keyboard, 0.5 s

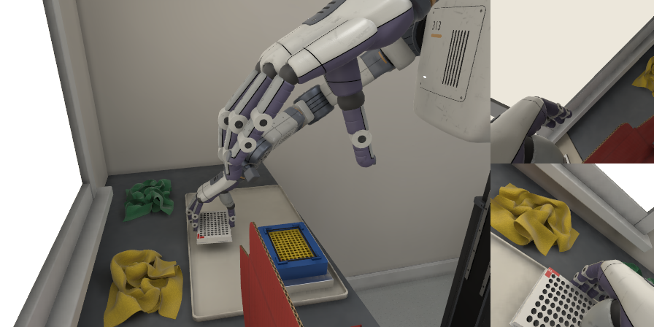R -86 479 751, 0 100 0, -99 0 -13, 76, tips 16 3 125, 21 94 126, 4 94 125, -13 94 121, -27 90 109. L 48 114 288, 0 100 0, 100 0 2, 96, tips 15 12 123, 21 -106 124, 4 -106 125, -12 -107 122, -28 -104 102. Base. Camera 535, -1 39 92, 100 1 0

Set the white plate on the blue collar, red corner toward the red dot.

R> d19 r23 s10 q1 x15
